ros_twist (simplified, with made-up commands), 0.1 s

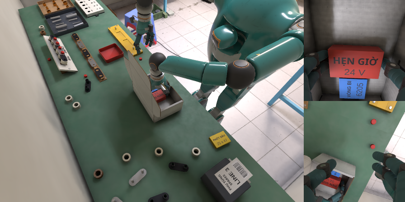R 475 -206 170, 7 0 -100, -90 -44 -6, 65, tips 0 -42 145, 12 40 147, -12 40 147. L 517 3 24, 0 -1 -100, 100 1 0, 92, tips 0 56 145, 12 -54 147, -12 -54 147. Base. Camera 792 466 751, -27 -51 -82, -88 48 -1

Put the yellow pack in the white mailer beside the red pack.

right_twist: {linear: {x: 0.000, y: 0.000, z: 0.000}, angular: {x: 0.00, y: 0.00, z: 0.00}}
right_gripper: {position: 0.065}
right_thumb: {thumb_x: 0.000, thumb_y: 0.000, thumb_z: 0.000}
right_index: {index_x: 0.000, index_y: 0.000, index_z: 0.000}
right_middle: {middle_x: 0.000, middle_y: 0.000, middle_z: 0.000}
left_twist: {linear: {x: -0.001, y: 0.000, z: 0.063}, angular: {x: 0.00, y: 0.00, z: 0.00}}
left_gripper: {position: 0.092}
left_thumb: {thumb_x: 0.000, thumb_y: 0.000, thumb_z: 0.000}
left_index: {index_x: 0.000, index_y: 0.000, index_z: 0.000}
left_middle: {middle_x: 0.000, middle_y: 0.000, middle_z: 0.000}
cmd_vel: {linear: {x: 0.000, y: 0.000}, angular: {z: 0.00}}
